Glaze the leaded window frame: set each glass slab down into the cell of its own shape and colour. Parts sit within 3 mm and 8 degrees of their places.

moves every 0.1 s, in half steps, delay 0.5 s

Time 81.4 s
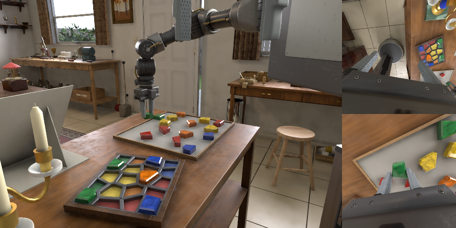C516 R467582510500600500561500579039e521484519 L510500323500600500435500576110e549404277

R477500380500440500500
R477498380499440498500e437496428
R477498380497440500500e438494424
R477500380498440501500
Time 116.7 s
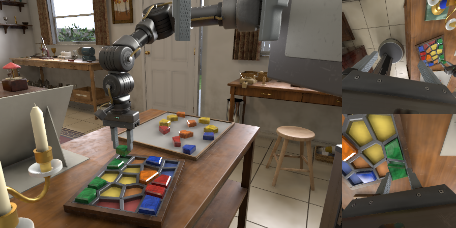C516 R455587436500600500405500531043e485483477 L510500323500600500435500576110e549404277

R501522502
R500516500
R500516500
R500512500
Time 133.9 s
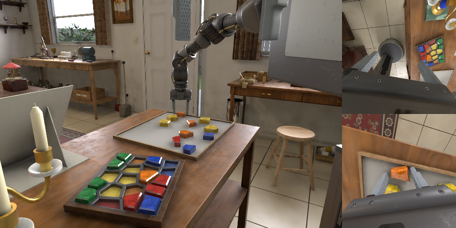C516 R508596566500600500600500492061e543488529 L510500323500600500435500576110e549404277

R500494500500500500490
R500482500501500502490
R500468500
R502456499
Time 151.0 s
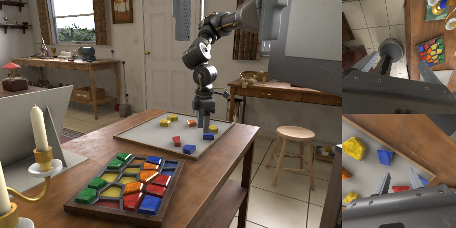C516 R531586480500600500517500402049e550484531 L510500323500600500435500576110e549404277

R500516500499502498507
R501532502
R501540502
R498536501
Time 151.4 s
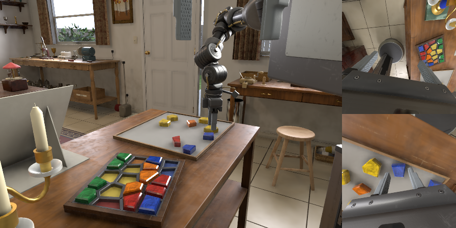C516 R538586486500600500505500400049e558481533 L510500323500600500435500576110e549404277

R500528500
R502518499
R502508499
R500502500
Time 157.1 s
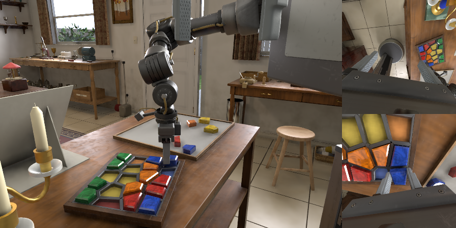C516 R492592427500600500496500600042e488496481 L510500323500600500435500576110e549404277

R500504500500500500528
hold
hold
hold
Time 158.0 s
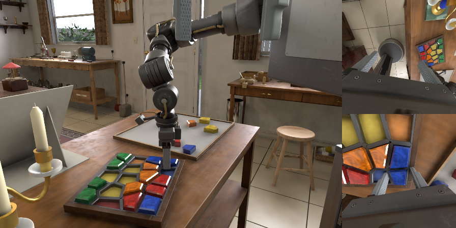C516 R492595426500600500496500600067e489498480 L510500323500600500435500576110e549404277

R500460500
R498460507500508500500
R498470523500522500500
R495480548500542500500
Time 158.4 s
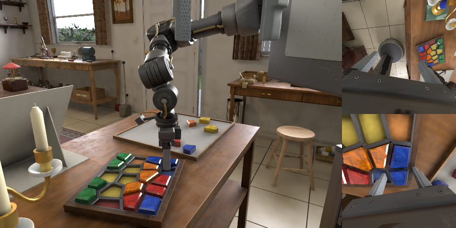C516 R492594427500600500496500600070e489497480 L510500323500600500435500576110e549404277

R495486573500556500500
R497488595500566500500
R502492611500568500500e571478597
R510496618500568500500
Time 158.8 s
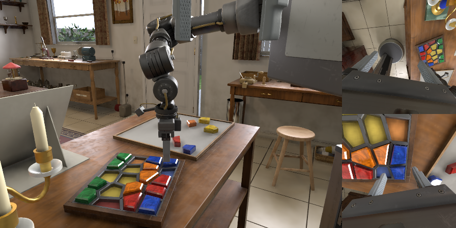C516 R492588427500600500500500600070e488494482 L510500323500600500435500576110e549404277

R518498621500568500500
R530500620500568500500
R542500618500570500500
R554500611500570500500
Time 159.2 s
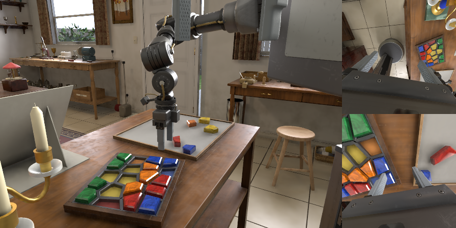C516 R491585446500600500544500590070e500489500 L510500323500600500435500576110e549404277

R564500605502570499500
R575500596502568499500
R583500587500568500500
R594502581500568500500
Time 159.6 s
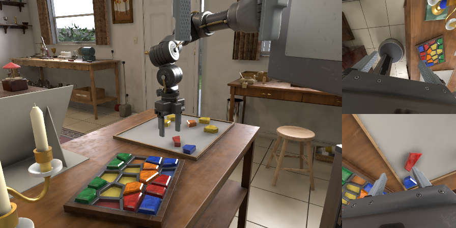C516 R495584467500600500577500563070e515487514 L510500323500600500435500576110e549404277

R600502573500568500500e629478526
R603504563500568500500e626478516
R602506553500568500500e621480510
R592506541500562500500e602480502
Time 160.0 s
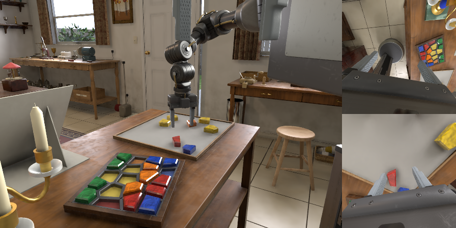C516 R509584488500600500598500520070e538484528 L510500323500600500435500576110e549404277

R575506529502554499500e577484497
R548504518502536499500
R522502508500516500500
R504500502500504500500
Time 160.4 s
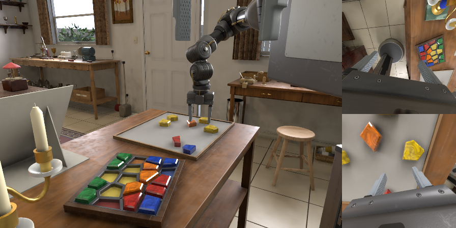C516 R529585503500600500596500471070e564480534 L510500323500600500435500576110e550404277

hold
hold
R497516497
R495532497
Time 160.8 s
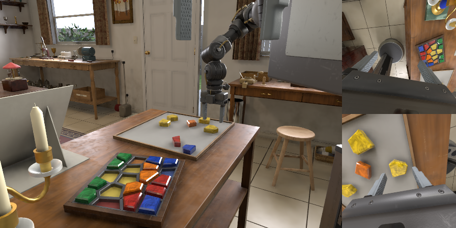C516 R542586508500600500581500442070e581477534 L510500323500600500435500576110e549404277

R495540497
R497536500
R500528500
R500518500
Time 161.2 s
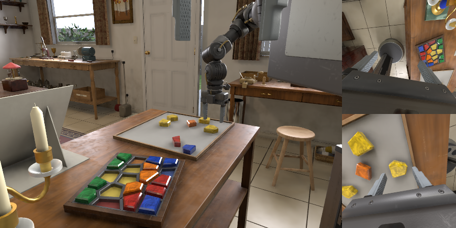C516 R542586508500600500581500441070e582476533 L510500323500600500435500576110e549404277

R500508497
R502502499
hold
hold
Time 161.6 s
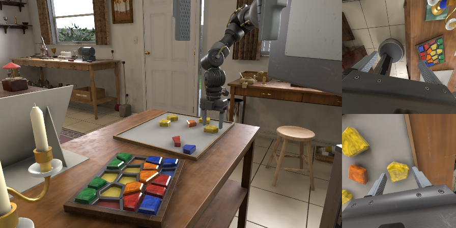C516 R541594508500600500581500442070e576479534 L510500323500600500435500576110e549404277

R500500500
R500500500500500500460
R500500500500498500460
R500500500500498500460
R500500500500500500460
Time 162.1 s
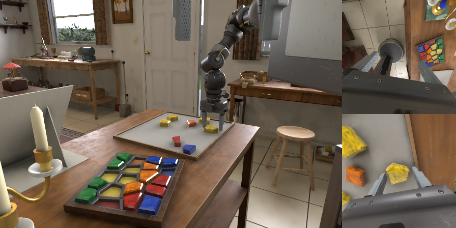C516 R542596507500600500581500442070e574479534 L510500323500600500435500576110e549404277

R500500500500502500490
R500500500500500500490
R500498500500500500490
R500488500
R500476497
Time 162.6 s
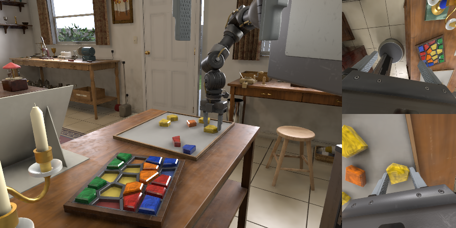C516 R542596508500600500582500442056e573479534 L510500323500600500435500576110e549404277

R502460499
R499452498500498500500
R484456493500490500500
R466466484500478500500
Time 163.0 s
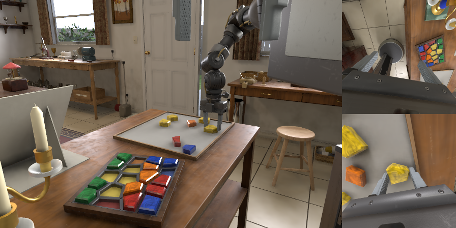C516 R542596508500600500581500442056e573479534 L510500323500600500435500576110e549404277

R442474470500464500500
R420478459500454500500
R403484444500452500500
R393490435500452500500
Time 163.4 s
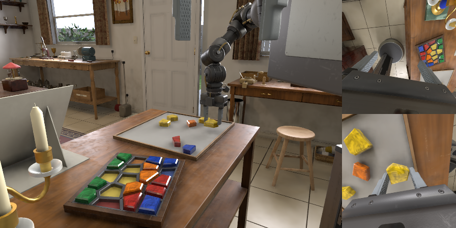C516 R541587507500600500583500444056e579476534 L510500323500600500435500576110e549404277

R390496427500450500500
R393498425500450500500
R399498420500452500500
R402498414500452500500e375520447
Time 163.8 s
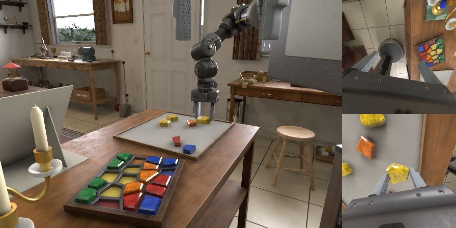C516 R529583501500600500594500466056e570478534 L510500323500600500435500576110e549404277

R406500409500452500500e377514437
R409498406501452502500e382508428
R415498401500450503500e392510420
R419498396498450501500e398506415
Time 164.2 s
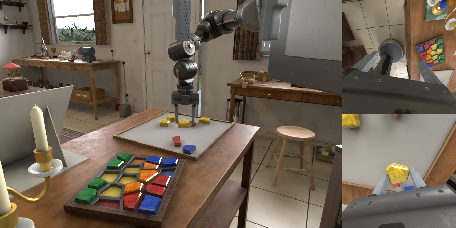C516 R507582486500600500600500500056e543483529 L510500323500600500435500576110e549404277

R426500393500452500500
R431498389500452500500
R438500385500452500500
R441500383498450501500
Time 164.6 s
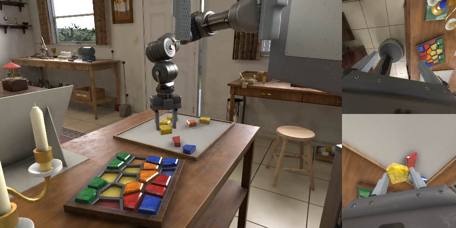C516 R486582465500600500592500538056e513487513 L510500323500600500435500576110e549404277

R446502379498450501500
R453502378498450501500
R459506376501452502500e452500377
R463508375501452502500e461496375
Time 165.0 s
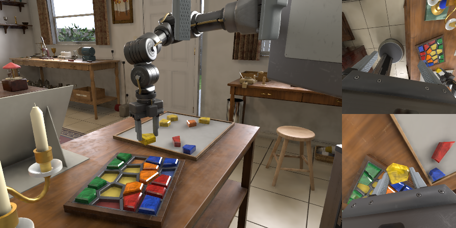C516 R473582446501600500577499564056e498488498 L510500323500600500435500576110e550404277

R469510376498450501500
R477514385500452500500
R482514404498458501500
R490514431498468501500
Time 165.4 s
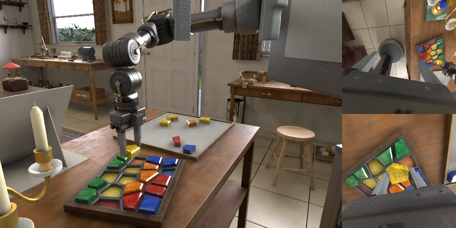C516 R463583422501600500550500586056e485490476 L510500323500600500435500576110e550404277

R495510463498482501500
hold
hold
R500498503500500500500
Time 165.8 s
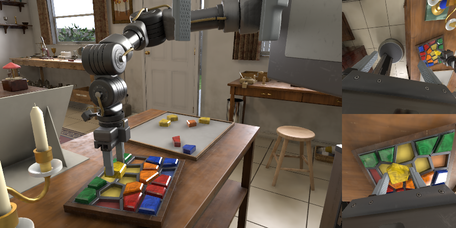C516 R457585397501600501519499598056e478490450 L510500323500600500435500576110e549404277

hold
hold
R502512499
R501524502
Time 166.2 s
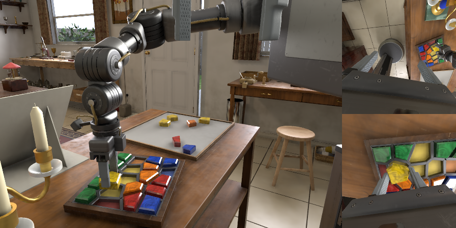C516 R456587390500600500507500600056e478491440 L510500323500600500435500576110e549404277

R501528502
R501522502
R502518499
R500514500
R500512500
